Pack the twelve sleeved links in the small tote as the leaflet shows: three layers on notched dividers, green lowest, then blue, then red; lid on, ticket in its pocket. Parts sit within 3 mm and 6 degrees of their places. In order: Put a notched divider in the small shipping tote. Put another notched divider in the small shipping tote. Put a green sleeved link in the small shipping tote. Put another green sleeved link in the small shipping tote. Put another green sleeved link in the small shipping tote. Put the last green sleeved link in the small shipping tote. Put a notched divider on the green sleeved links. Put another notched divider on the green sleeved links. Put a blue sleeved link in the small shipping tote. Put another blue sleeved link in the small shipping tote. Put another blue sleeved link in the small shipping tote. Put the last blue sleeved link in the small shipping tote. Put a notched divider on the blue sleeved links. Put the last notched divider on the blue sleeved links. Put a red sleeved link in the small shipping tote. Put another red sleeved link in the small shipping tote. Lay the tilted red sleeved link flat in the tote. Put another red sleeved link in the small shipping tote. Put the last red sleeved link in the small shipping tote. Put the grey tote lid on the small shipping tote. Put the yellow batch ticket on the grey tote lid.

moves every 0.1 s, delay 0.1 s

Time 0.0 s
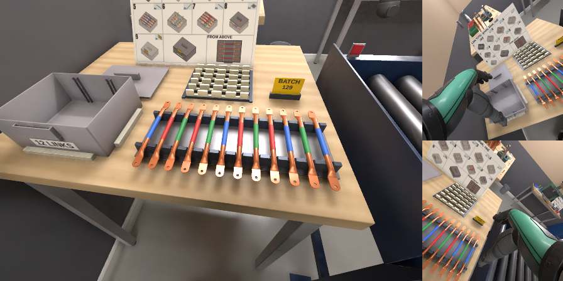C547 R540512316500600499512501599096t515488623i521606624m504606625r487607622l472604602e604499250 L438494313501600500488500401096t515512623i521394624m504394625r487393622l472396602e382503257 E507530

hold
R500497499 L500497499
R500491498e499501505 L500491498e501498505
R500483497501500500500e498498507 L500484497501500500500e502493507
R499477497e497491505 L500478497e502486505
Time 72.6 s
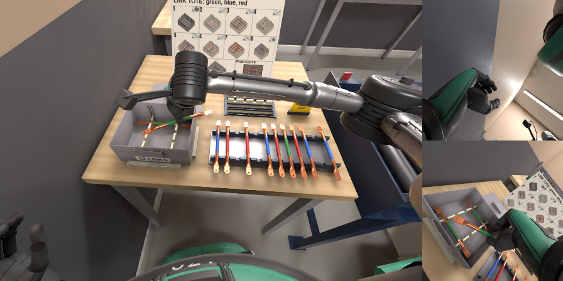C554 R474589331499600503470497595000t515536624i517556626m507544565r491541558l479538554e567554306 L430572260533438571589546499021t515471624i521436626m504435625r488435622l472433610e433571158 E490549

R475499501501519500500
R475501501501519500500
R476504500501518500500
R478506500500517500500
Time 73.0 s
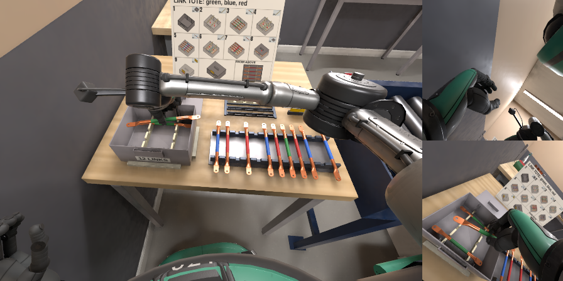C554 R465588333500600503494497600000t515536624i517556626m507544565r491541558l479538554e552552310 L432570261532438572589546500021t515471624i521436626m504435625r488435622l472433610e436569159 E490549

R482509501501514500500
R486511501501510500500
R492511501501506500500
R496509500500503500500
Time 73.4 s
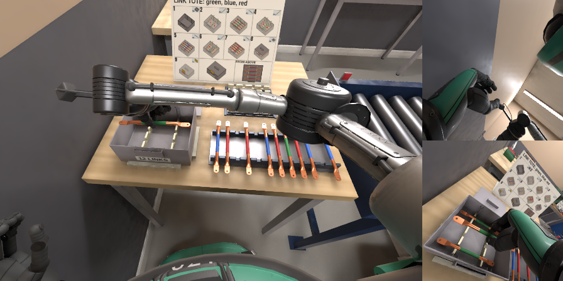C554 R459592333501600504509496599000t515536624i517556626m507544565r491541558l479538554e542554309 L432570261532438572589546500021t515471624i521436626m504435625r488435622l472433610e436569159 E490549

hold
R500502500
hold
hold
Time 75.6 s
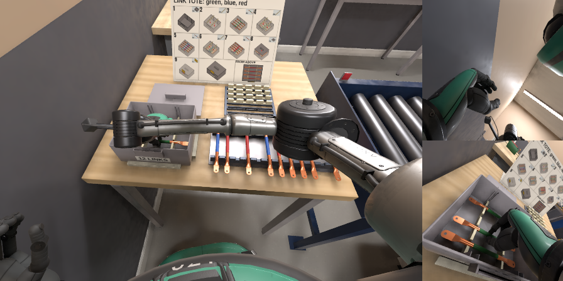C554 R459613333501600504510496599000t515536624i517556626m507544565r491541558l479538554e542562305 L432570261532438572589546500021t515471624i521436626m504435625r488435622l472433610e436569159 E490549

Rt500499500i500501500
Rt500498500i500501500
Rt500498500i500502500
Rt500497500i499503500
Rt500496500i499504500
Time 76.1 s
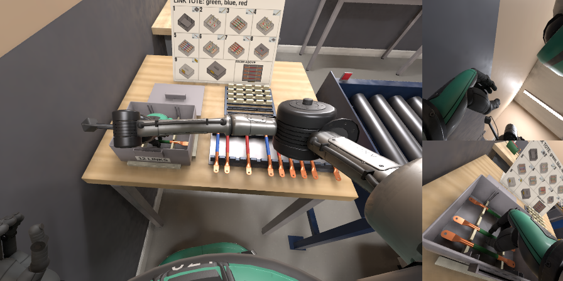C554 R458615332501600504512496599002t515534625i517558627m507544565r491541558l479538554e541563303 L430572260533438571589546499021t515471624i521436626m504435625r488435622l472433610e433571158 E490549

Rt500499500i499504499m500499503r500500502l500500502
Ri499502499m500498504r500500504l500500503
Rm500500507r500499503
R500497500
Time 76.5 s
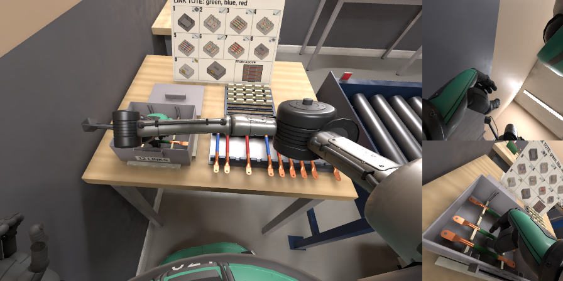C554 R458615332501600504512496599005t515532625i516562626m507543567r491541560l479538555e541563303 L430572260533438571589546499021t515471624i521436626m504435625r488435622l472433610e433571158 E490549

R500492500i500499500r499500502l500500502
R501482499m499500502r499500502
R503471499500499500500m499500502
R512463499500495500500r500500502l500501501
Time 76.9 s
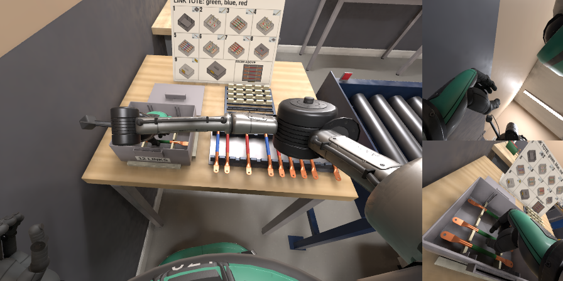C554 R459611332501600504512496599005t515532625i515561626m506543573r490541563l479538558e541562304 L430572260533438571589546499021t515471624i521436626m504435625r488435622l472433610e433571158 E490549

R524461499500488500500m500500501r500500502e534482510
R536467498499483500500r500500502l500501501e550482509
R542475498499481500500r500500502
R544485497499480499500
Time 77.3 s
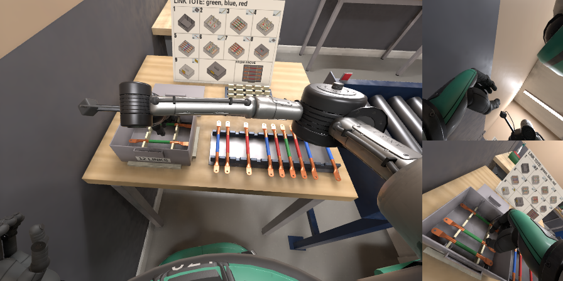C554 R470595333500600504493496600005t515532625i516561626m506543574r490540565l478539559e560554310 L432570261532438572589546500021t515471624i521436626m504435625r488435622l472433610e436570160 E490549

R544490498499479499500
R544494497499479499500
R544496497499479500500
R544499497499480500500e559486473
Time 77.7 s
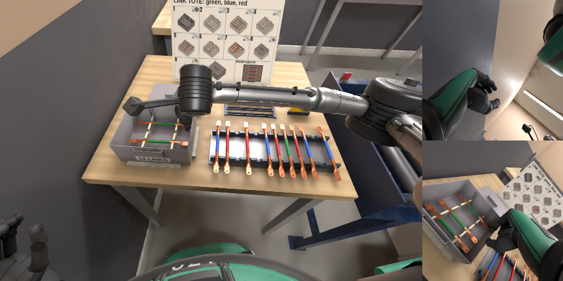C554 R485591332500600503469497595005t515532625i516561626m506543574r490540566l478539560e578551307 L432570261532438572589546500021t515471624i521436626m504435625r488435622l472433610e436569159 E490549

R544500498499480500500e556483469
R544501498499480499500
R544502498499479499500
R544503498498479500500
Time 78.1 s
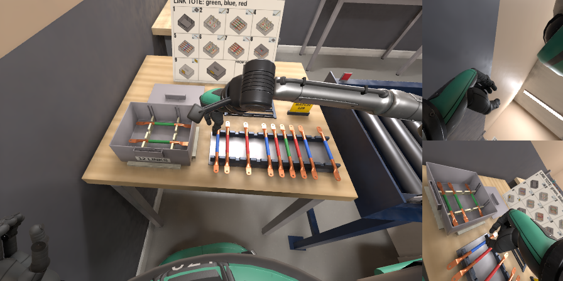C554 R505591331500600503440498580005t515532625i516561626m506543574r490540566l478539560e606544291 L432570261532438572589546500021t515471624i521436626m504435625r488435622l472433610e436570159 E490549

R544504498498479500500
R544505498499480500500
R544505498499480500500
R544506498499480500500
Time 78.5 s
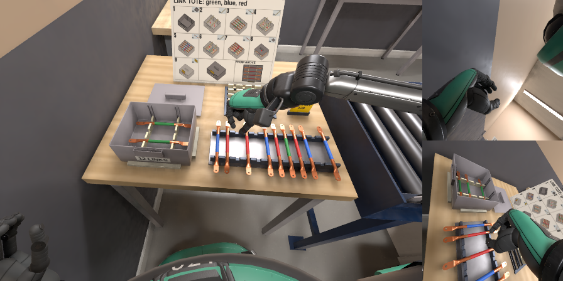C554 R522593330499600501420499560005t515532625i516561626m506543574r490540566l478539560e618537276 L432570261532438572589546500021t515471624i521436626m504435625r488435622l472433610e436570159 E490549

R544506498499479499500
R544508498499479499500
R543509498499479499500
R542510498499480500500
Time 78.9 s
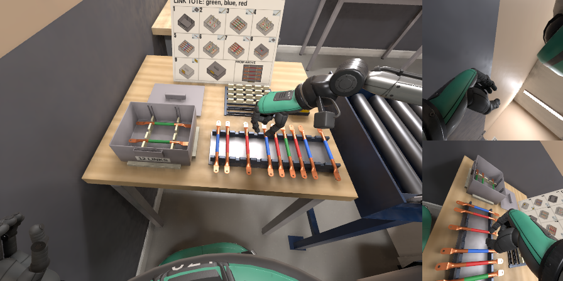C554 R540595330500600500407500536005t515532625i516561626m506543574r490540566l478539560e623533266 L432570261532438572589546500021t515471624i521436626m504435625r488435622l472433610e436570160 E490549

R540512498499480500500
R535514498499483500500
R527517499499486500500
R519517499499490499500
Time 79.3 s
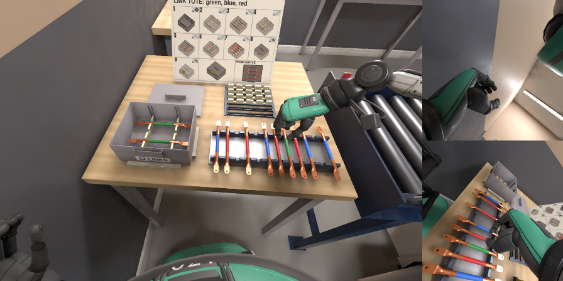C554 R555600329500600500401500511005t515532625i516561626m506543574r490540566l478539560e624532263 L432570261532438572589546500021t515471624i521436626m504435625r488435622l472433610e436569160 E490549

R510514500
R504509499500498499500
hold
hold
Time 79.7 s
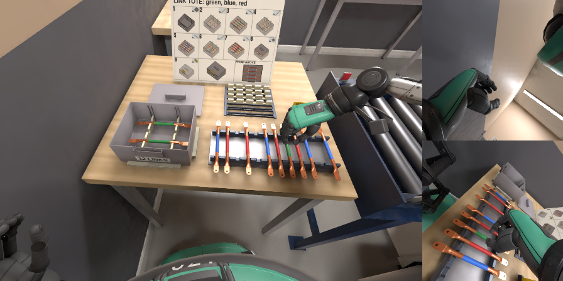C554 R559605329500600499400500504005t515532625i516561626m506543574r490540566l478539560e624533264 L432570261532438572589546500021t515471624i521436626m504435625r488435622l472433610e436569159 E490549

hold
hold
R500504501
R500509501
R500513500
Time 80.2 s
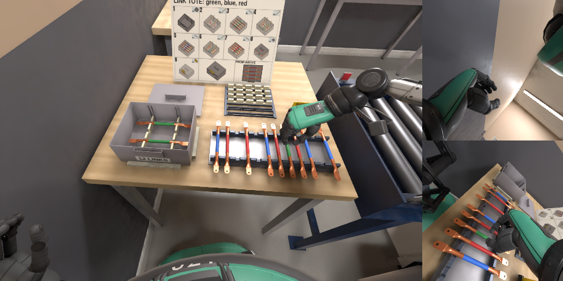C554 R559606329500600499400501504005t515532625i516561626m506543574r490540566l478539560e624533264 L432570261532438572589546500021t515471624i521436626m504435625r488435622l472433610e436569159 E490549

R500513500
R500511500
R500507500
hold
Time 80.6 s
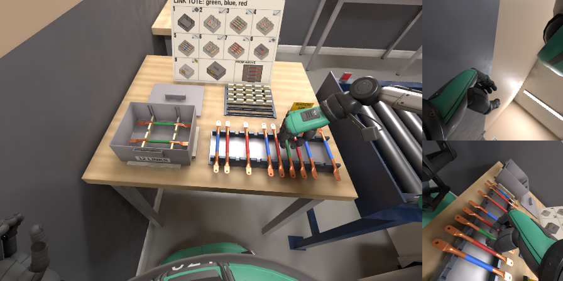C554 R559611329500600499400501504005t515532625i516561626m506543574r490540566l478539560e623535265 L432570261532438572589546500021t515471624i521436626m504435625r488435622l472433610e436569159 E490549

hold
hold
Rt500506500i501494500
hold
Rt500506500i501494500
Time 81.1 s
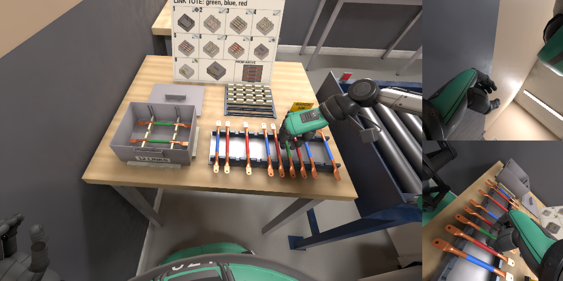C554 R559612329501600499400501504001t515535625i516559626m506543574r490540566l478539560e623535265 L432570261532438572589546500021t515471624i521436626m504435625r488435622l472433610e436570159 E490549

Rt500503499i500497499
Rt501507497i501493497m500500499r500500499l501500499
Rt501509496i501491496m500500497r500500497l501500497
R500497500t501509497
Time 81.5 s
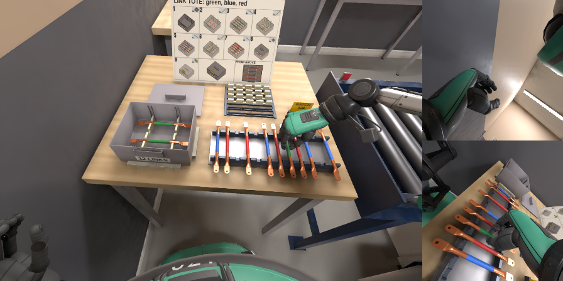C554 R559612329501600499400501504000t515536625i516557626m506543574r490540566l479539559e623535265 L432570261532438572589546500021t515471624i521436626m504435625r488435622l472433610e436570159 E490549

R500490500m500500497r500500497
R500488500m500500497r500500497l501500498
Rm500500497l501500498
R499498500
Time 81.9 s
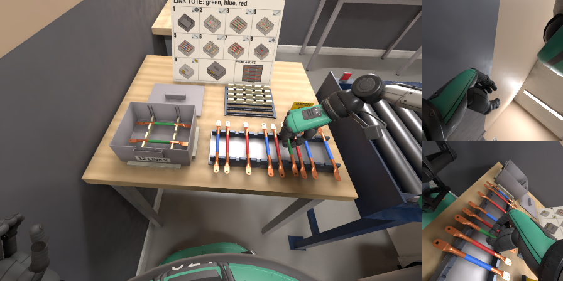C554 R559608329501600499400501504000t515536624i516556625m506544569r490540561l479539556e624534264 L432570261532438572589546500021t515471624i521436626m504435625r488435622l472433610e436570159 E490549

Rm500500497r500500497l500500498
hold
Rm500500497l501499500
R500499500l501499500
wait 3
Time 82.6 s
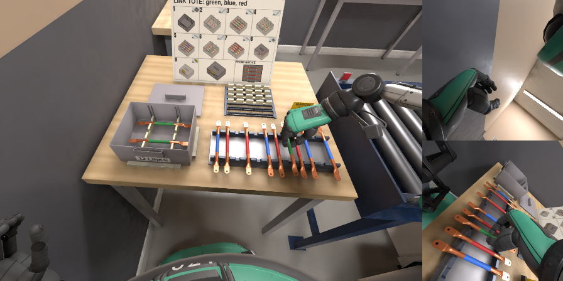C554 R559608329501600499400501504000t515536624i516556625m506544565r490540559l479538554e624534265 L432570261532438572589546500021t515471624i521436626m504435625r488435622l472433610e436570159 E490549

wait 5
R498495500500502500500
R494491501500503501500
R485486503501507501500
R475484504500511500500
R465483505500516500500
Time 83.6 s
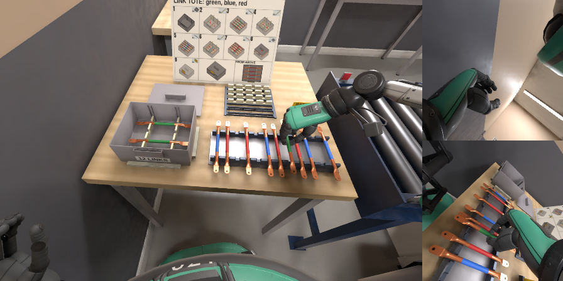C554 R556605330500600499400500509000t515536624i516556625m506544565r490540559l479538554e624534264 L432570261532438572589546500021t515471624i521436626m504435625r488435622l472433610e436570159 E490549

R459484506500518500500
R457486506501520500500
R456487507500520500500e492505520
R456489507500521501500
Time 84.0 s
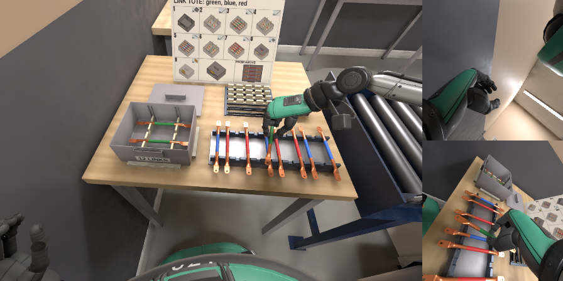C554 R541599332500600499405500532000t515536624i516556625m506544565r490540559l479538554e622535268 L432570261532438572589546500021t515471624i521436626m504435625r488435622l472433610e436570159 E490549

R456489507501521501500
R456491506501521500500
R455490506500520500500
R455491507500521500500
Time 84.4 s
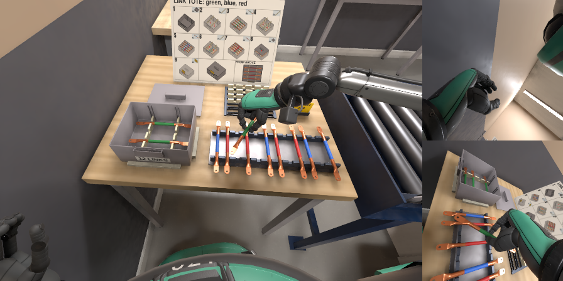C554 R524595334500600500418500557000t515536624i516556625m506544565r490540559l479538554e616539279 L432570261532438572589546500021t515471624i521436626m504435625r488435622l472433610e436570159 E490549

R456491507501521501500
R456492507501521501500e463511537
R456492506501521500500e458509537
R456493506500521500500e452509535
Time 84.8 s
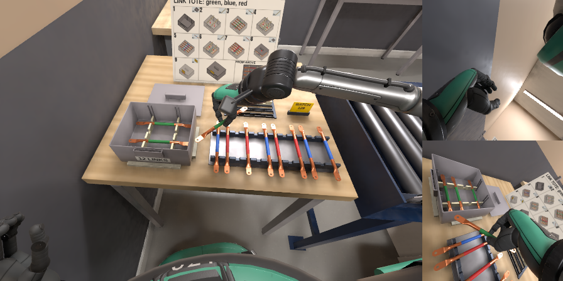C554 R504592337499600500440499580000t515536624i516556625m506544565r490540559l479538554e599545297 L432570261532438572589546500021t515471624i521436626m504435625r488435622l472433610e436570159 E490549

R455493506500520500500e448508532
R456495507500520500500
R456496506501520500500
R456496507501521500500
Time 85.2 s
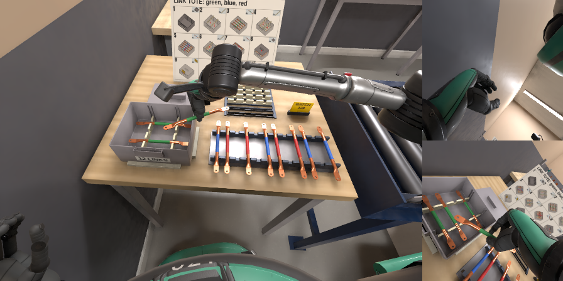C554 R486589340499600500465500594000t515536624i516556625m506544565r490540559l479538554e577548308 L432570261532438572589546500021t515471624i521436626m504435625r488435622l472433610e436570159 E490549

R456498506501520500500
R458500506500519500500e442500509
R462503505500518500500e446499504
R468507504501515500500e455500500
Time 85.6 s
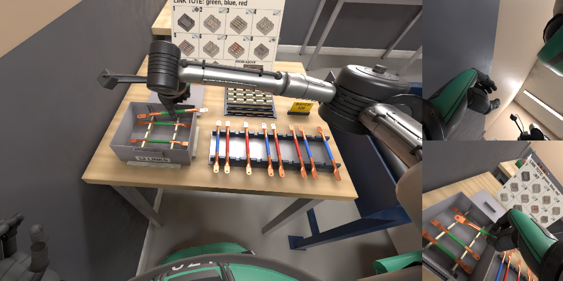C554 R469589342499600500492500600000t515536624i516556625m506544565r490540559l479538554e554548312 L432570261532438572589546500021t515471624i521436626m504435625r488435622l472433610e436569159 E490549

R475511503501511500500
R485511502501507500500
R494509501
R499505501
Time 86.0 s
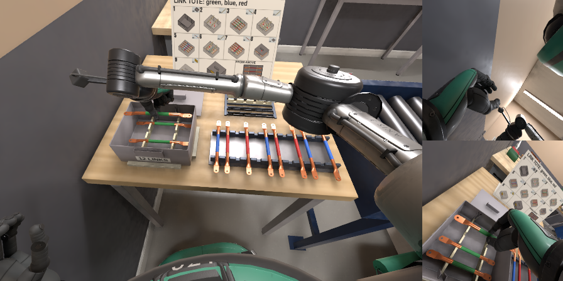C554 R460593343500600501506499600000t515536624i516556625m506544565r490540559l479538554e544550310 L432570261532438572589546500021t515471624i521436626m504435625r488435622l472433610e436569159 E490549

hold
R500500500
hold
hold
R500504499499501501500
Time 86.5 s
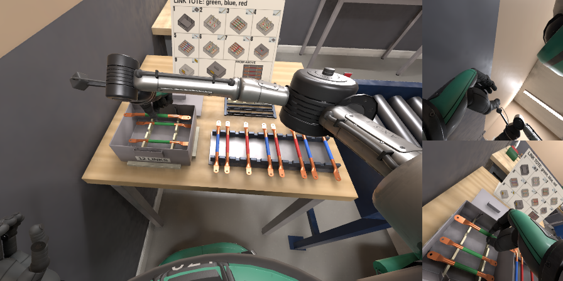C554 R459594343500600501506499600000t515536624i516556625m506544565r490540559l479538554e544550310 L432570261532438572589546500021t515471624i521436626m504435625r488435622l472433610e436569159 E490549

R500510499
R500519500
R500526500
R500528500
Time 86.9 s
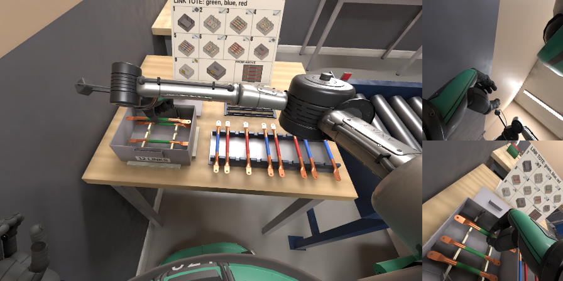C554 R459601343499600500507500600000t515536624i516556625m506544565r490540559l479538554e544553309 L432570261532438572589546500021t515471624i521436626m504435625r488435622l472433610e436569159 E490549

R500526499
R500521500
R500517499
R500513500e499502499
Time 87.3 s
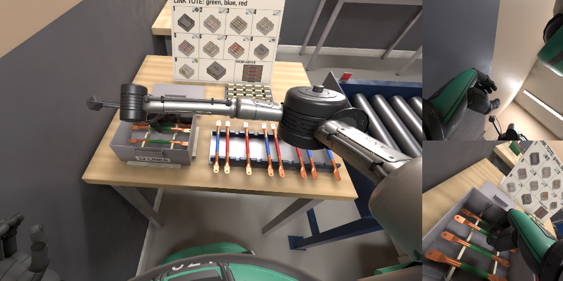C554 R459610343499600500507500600000t515536624i516556625m506544565r490540559l479538554e543557308 L432570261532438572589546500021t515471624i521436626m504435625r488435622l472433610e436569159 E490549

R500511500
R500508500
R500506499
R500502500
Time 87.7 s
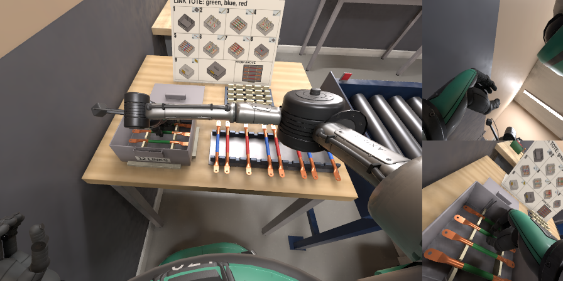C554 R459614343499600500507500600000t515536624i516556625m506544565r490540559l479538554e543558307 L432570261532438572589546500021t515471624i521436626m504435625r488435622l472433610e436570159 E490549

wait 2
Rt501504499i501496499
Rt500501500i500499500
Rt500499500i500501500
Rt500498500i500502500
Rt500498500i500502500
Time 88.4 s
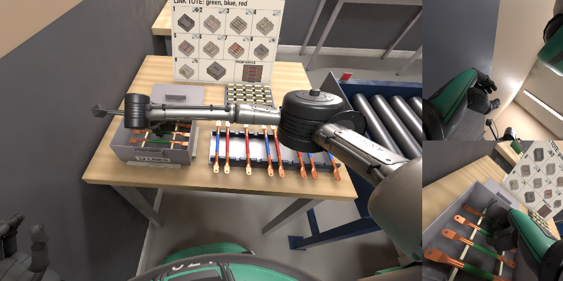C554 R459614343499600500507500600001t515535625i516557626m506544565r490540559l479538554e543558307 L432570261532438572589546500021t515471624i521436626m504435625r488435622l472433610e436570160 E490549

Rt500498500i499502500
hold
R500500500m500499503r500500502l500500502
Ri500502500m500500505r500500504
Rr500499504l500501504
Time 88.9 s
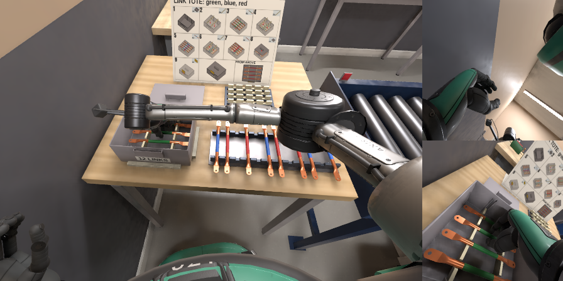C554 R459614343499600500507500600004t515533625i516559625m506544566r490540559l479538554e543558307 L432570261532438572589546500021t515471624i521436626m504435625r488435622l472433610e436570159 E490549

R500497500m500500502r500500502l500500503
R500493500m500500502r500500502l500500503
R501484500m500500502r500500502
R502474500m500500502
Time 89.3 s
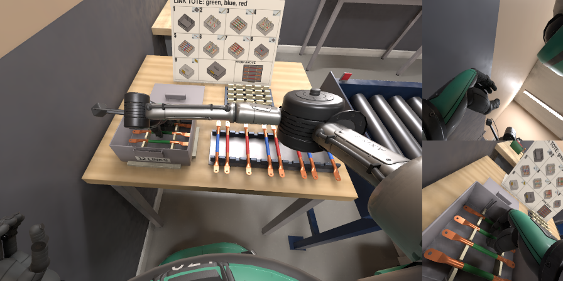C554 R459613343499600500507500600004t515533625i516561625m506543570r490540563l479539558e543558307 L432570261532438572589546500021t515471624i521436626m504435625r488435622l472433610e436570159 E490549

R508465504m500500502r500500502
R519460509501500500500m500500502r500501501e518482508
R531464515m500500502e530482508
R541472520e538485506
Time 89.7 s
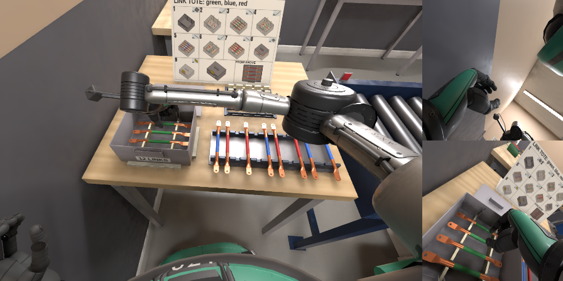C554 R464598345499600502507498600004t515533625i516561625m507543573r491540566l479539559e550551311 L432570261532438572589546500021t515471624i521436626m504435625r488435622l472433610e436569160 E490549

R547483523500499499500
R549490525501499500500
R550497524
R551501524501500500500e542496491
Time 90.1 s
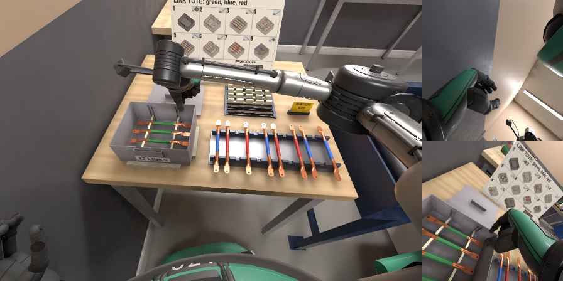C554 R482593353498600503507497600004t515533625i516561625m507543574r491540566l479539559e567550307 L430572260533438571589546499021t515471624i521436626m504435625r488435622l472433610e433571158 E490549

R551504524501500499500e540495489
R550505525502500499500e537495488
R550508525
R550508525501499500500
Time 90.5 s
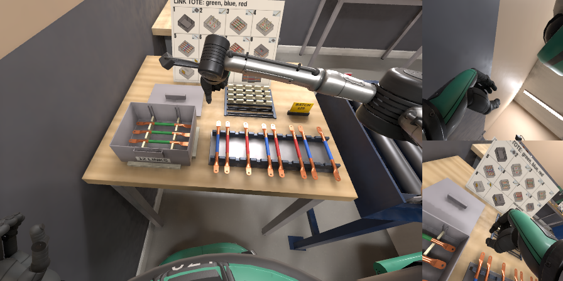C554 R502594365499600505506495600004t515533625i516561625m507543574r491540566l479539559e583547306 L432571261532438572589546500021t515471624i521436626m504435625r488435622l472433610e436570160 E490549

R549509525501499500500
R549511525502500500500
R546514523e521498487
R543516522501500500500e518498488
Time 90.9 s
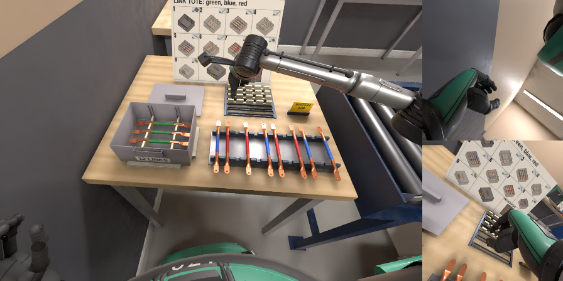C554 R520597374499600506505494600004t515533625i516561625m507543574r491540566l479539559e592547301 L432570261532438572589546500021t515471624i521436626m504435625r488435622l472433610e436570159 E490549

R535518518501499500500e512500491
R526519514
R516516509
R508512505
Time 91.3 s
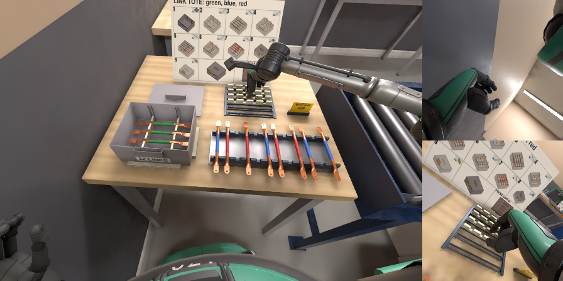C554 R535605383499600507504493600004t515533625i516561625m507543574r491540566l479539559e597548297 L432570261532438572589546500021t515471624i521436626m504435625r488435622l472433610e436570160 E490549

R503508502
R500504500
hold
hold
